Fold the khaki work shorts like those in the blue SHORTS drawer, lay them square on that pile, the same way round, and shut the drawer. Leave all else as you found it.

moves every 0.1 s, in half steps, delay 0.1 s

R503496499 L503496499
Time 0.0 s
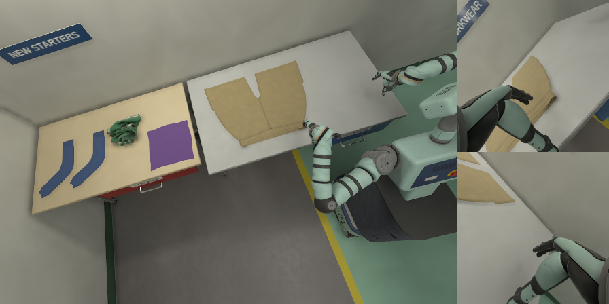C567 R658754435500600500478500598081t513490603i518589604m503589605e738700424 L567762378500600500522500402081t513510603i518411604m503410605e570749289

B499502500
B495506500
B491511501
B487517501
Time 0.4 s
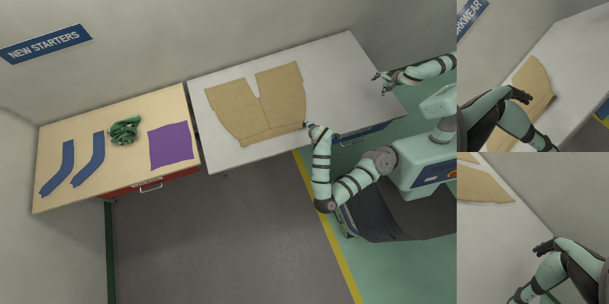C567 R657754433500600499478501598081t513490603i518589604m503589605e735700421 L565762376500600500522500402081t513510603i518411604m503410605e568749286

B482523501
B477528502
R500498496 B474533502
B471537502
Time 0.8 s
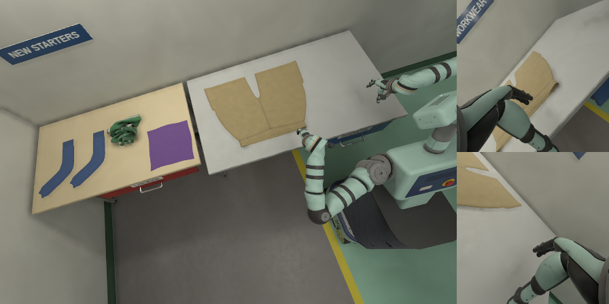C567 R646754420500600500478500597081t513490603i518589604m503589605e725700409 L555762363500600500522500403081t513510603i518411604m503410605e558749273

B467541503
B464545503
B462548503
B460550503
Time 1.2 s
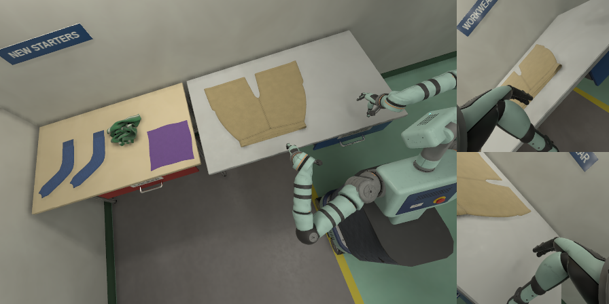C567 R632754403500600500477500597081t513490603i518589604m503589605e713700396 L541762345500600500523500403081t513510603i518411604m503410605e547749258

B458552503
B457554503
B457555503
B457555504
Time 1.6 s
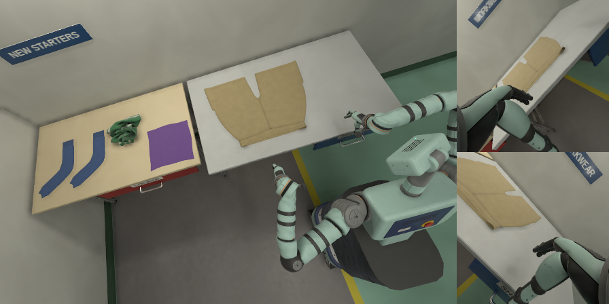C567 R612754378500600500476500597081t513490603i518589604m503589605e694700373 L522762320500600500524500403081t513510603i518411604m503410605e529749234

B457554504
B457553503
B459551503
B461550503
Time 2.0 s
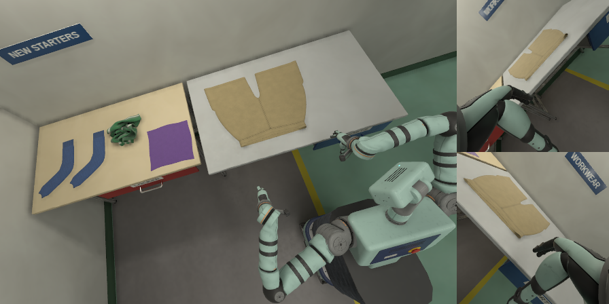C567 R592754354500600500475500597081t513490603i518589604m503589605e674700348 L503762294500600500525500403081t513510603i518411604m503410605e511749208

B463547503
B466543502
B469539502
B472535502
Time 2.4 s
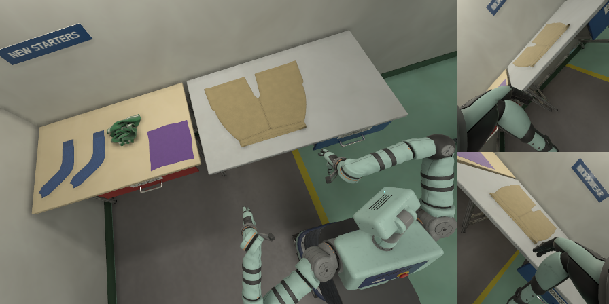C567 R575754332500600500474500597081t513490603i518589604m503589605e657700327 L486762272501600500526500403081t513510603i518411604m503410605e495749186

B475531502
B479526502
B484520501
B489514501
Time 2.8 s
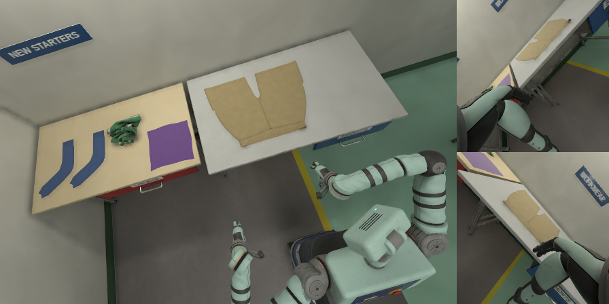C567 R564754318500600500474500596081t513490603i518589604m503589605e644700311 L476762257501600500526500404081t513510603i518411604m503410605e483749168

B493509501
hold
hold
hold
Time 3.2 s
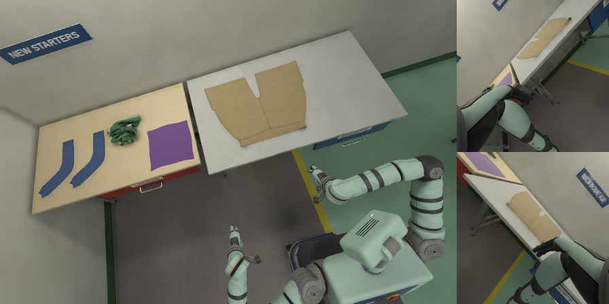C567 R563754316500600500473500596081t513490603i518589604m503589605e642700309 L474762255500600500527500404081t513510603i518411604m503410605e481749166

hold
hold
hold
Rt515507502i501506498m500503500
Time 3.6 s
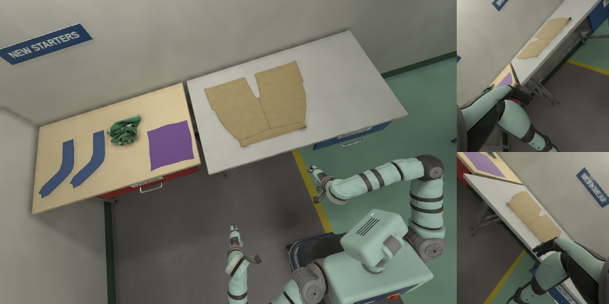C567 R562754316500600500473500596081t513490603i518589604m503589605e642700309 L474762255500600500527500404081t513510603i518411604m503410605e481749166

Rt540532497i502517491m500514497
Rt550558483i503524485m500523493
Rt533575466i504526480m500529487
Rt498571461m500522487
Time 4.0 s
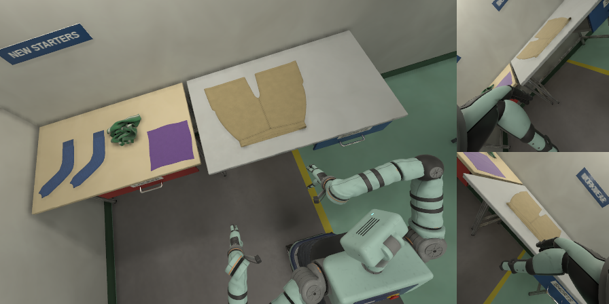C567 R563754316500600500473500596059t566540589i521611591m503613599e642700309 L474762255500600500527500404081t513510603i518411604m503410605e481749166

hold
Rt487518491i500501498m500508492
Rt493505499i499492506m500503497
Rt500499501i498475512m501486508
